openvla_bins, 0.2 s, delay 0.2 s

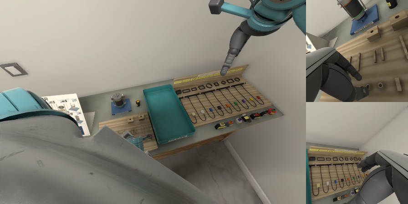R 225 -122 351, 0 61 79, 55 -66 51, 96, tips 15 -12 123, 21 106 124, 4 106 125. L -141 245 734, 0 61 80, 72 55 -42, 9, tips 15 -30 125, 15 -63 126, 7 -44 74. Base. Camera 781, 0 -61 -79

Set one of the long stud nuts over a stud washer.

128 128 128 128 128 128 255 128 128 128 128 128 128 128 128 128 128 131 132 128 128 128 22 128 128 128 128 128 128 128 128 128 128 128 128
